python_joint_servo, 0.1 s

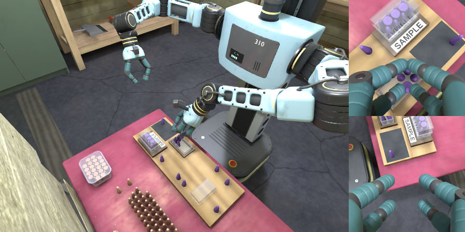R joints 94 82 -89 112 114 -73 43, 443 -268 204, 13 48 -87, 97 -26 0, 28, tips 19 -22 131, 19 22 131, -19 22 131, -19 -23 131. L joints 108 27 -119 119 67 -45 149, 443 -12 112, 36 -35 -87, -70 -71 -1, 0, tips 19 7 130, 19 -6 130, -19 -9 131, -19 11 131. Torso joints 437. Base. Camera 760 349 710, -43 -52 -73, -78 63 0
right.servo_j([1.643, 1.427, -1.552, 1.958, 1.989, -1.280, 0.751])
right.gripper.move(0.028)
right.move_thumb(0.019, -0.022, 0.131)
right.move_index(0.019, 0.022, 0.131)
right.move_middle(-0.019, 0.022, 0.131)
right.move_ring(-0.019, -0.023, 0.131)
left.servo_j([1.893, 0.472, -2.079, 2.076, 1.166, -0.787, 2.596])
left.gripper.move(0.000)
left.move_thumb(0.019, 0.007, 0.130)
left.move_index(0.019, -0.006, 0.130)
left.move_middle(-0.019, -0.009, 0.131)
left.move_ring(-0.019, 0.011, 0.131)
torso.move(0.437)
base.move(0.000, 0.000, 0.000)

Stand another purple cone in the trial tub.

right.move_ring(-0.019, -0.022, 0.131)
left.servo_j([1.852, 0.461, -2.095, 2.057, 1.112, -0.775, 2.617])
left.move_thumb(0.019, 0.006, 0.130)
left.move_index(0.019, -0.003, 0.129)
left.move_middle(-0.019, -0.005, 0.129)
left.move_ring(-0.019, 0.007, 0.129)
